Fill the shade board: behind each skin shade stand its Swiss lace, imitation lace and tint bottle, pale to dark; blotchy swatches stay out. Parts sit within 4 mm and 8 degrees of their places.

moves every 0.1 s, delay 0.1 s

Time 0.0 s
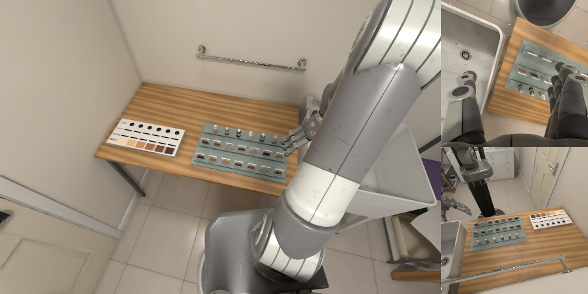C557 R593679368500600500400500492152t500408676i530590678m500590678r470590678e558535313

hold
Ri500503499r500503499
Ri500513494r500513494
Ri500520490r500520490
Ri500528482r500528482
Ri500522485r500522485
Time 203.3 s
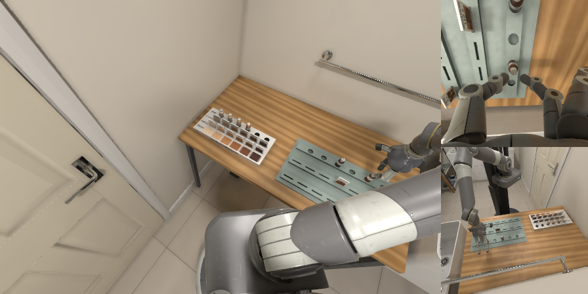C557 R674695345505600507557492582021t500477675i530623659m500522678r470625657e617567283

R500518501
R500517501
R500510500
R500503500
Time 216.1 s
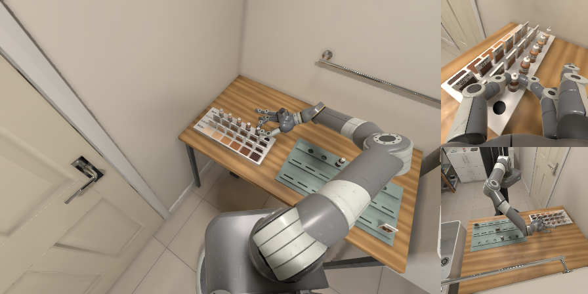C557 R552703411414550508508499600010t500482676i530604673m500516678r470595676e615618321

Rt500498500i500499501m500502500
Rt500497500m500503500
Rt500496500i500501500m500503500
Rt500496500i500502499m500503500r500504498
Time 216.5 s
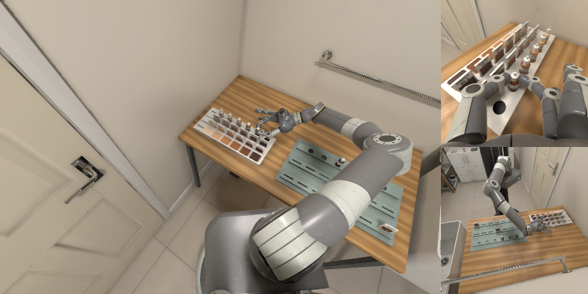C557 R551703411414550508508499600016t500479676i530604673m500519678r470595676e615618321

hold
Ri500510493r500516491
Ri500512491m500501500r500518489
R501499500i500509493m500501500r500518488
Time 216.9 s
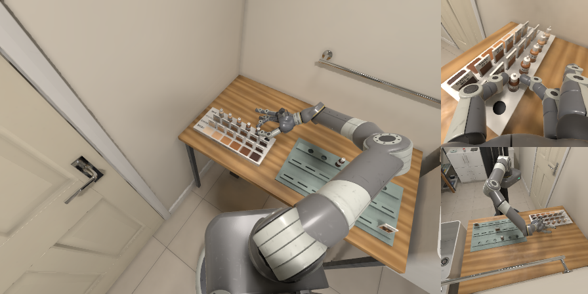C557 R551704411414550508508499600021t500476676i530610669m500521678r470608670e615618321

R505492499i500513490m500501500r500515489
R509484499i500512490r500511492
R511480499
R511480499i500508493r500503497
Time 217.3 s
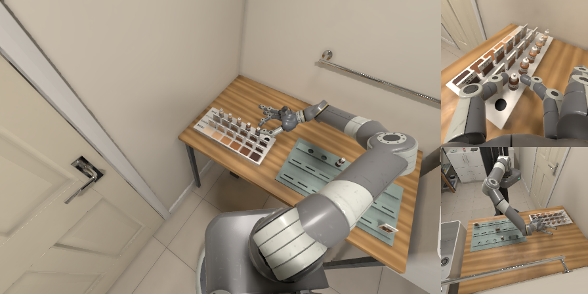C557 R555698411414550508508499600022t500476676i530619662m500522678r470624658e616614319

R511480499i500505496r500501499
R511480499i500505496
R508481498
R509482496
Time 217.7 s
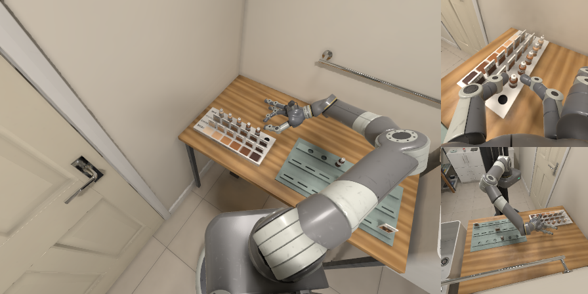C557 R559689410414550508508499600022t500476676i530624658m500522678r470625657e617609317

R523486488500500499500
R539492480499501498500i500502498
R547496475498503494500e512484473
R549498474496506488500
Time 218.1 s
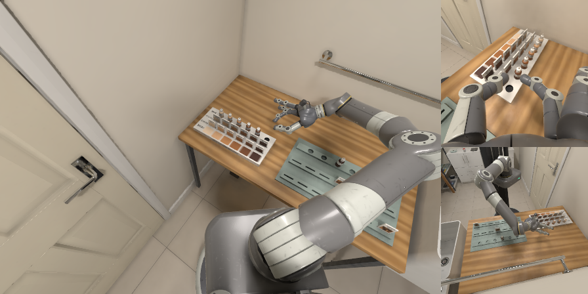C557 R574685402417555509511499599022t500476676i530623659m500522678r470625657e621603308

R549498473495509482500
R548498473494510479500
R548498473493512475500i500503497
R548500474492513473500
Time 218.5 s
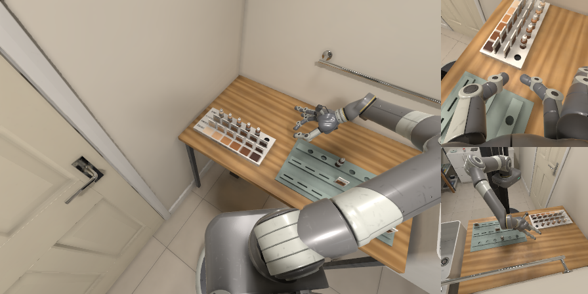C557 R596686391440578515528502596022t500476676i530623659m500522678r470625657e620581296

R548501474491514472500e476447491
R548502474491514472500
R548503475492512473500
R547504475493511476500
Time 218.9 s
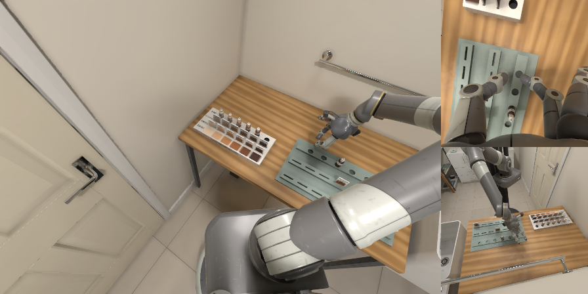C557 R619687379479597513548499588022t500476676i530622659m500522678r470625657e609561295

R547506476495509480500
R546508477496507484500
R539511480497504490500
R531512484498501495500
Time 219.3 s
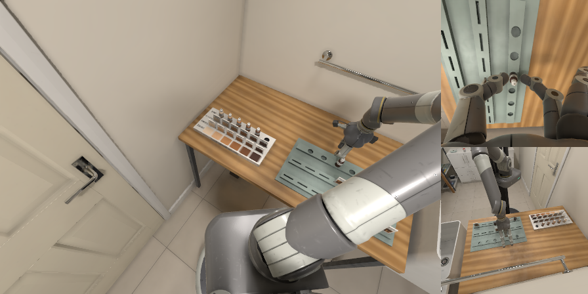C557 R639690368503600508556492582022t500476676i530622659m500522678r470625657e604556297

R520513490e510511498
R510512495
R503508499
R500503500
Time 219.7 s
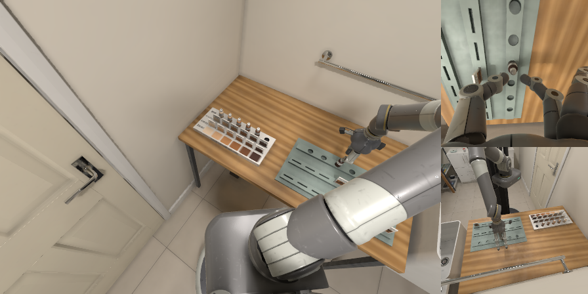C557 R645695365504600507556492582022t500476676i530622659m500522678r470625657e607559296

hold
hold
R500507500
R500515500500501500500
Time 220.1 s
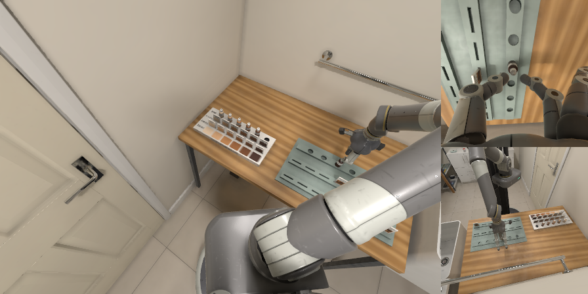C557 R645696365505600507556492582022t500476676i530622659m500522678r470625657e608560297

R501519500
R500517500
R500509500
R500503500
